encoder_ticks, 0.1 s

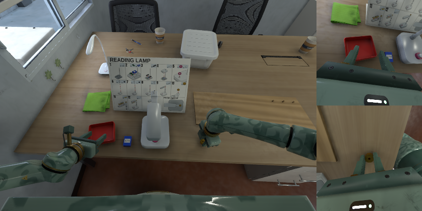R joints 47 43 -83 96 75 -82 -19, 378 -225 23, 0 0 -100, -98 -18 0, 24. L joints 26 68 -80 123 -10 -55 -72, 371 270 111, 75 -15 -64, -19 -98 1, 59. Torso joints 401. Base. Head 0 54. Camera 119 0 679, 59 0 -81, 0 -100 0
2579,2539,1109,3136,2901,1120,1828,24,2339,2821,1143,3450,1936,1422,1227,59,401,0,0,2048,2045,2660

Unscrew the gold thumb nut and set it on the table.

2575,2534,1108,3126,2896,1127,1822,0,2339,2821,1143,3450,1936,1422,1227,59,401,0,0,2048,2046,2660
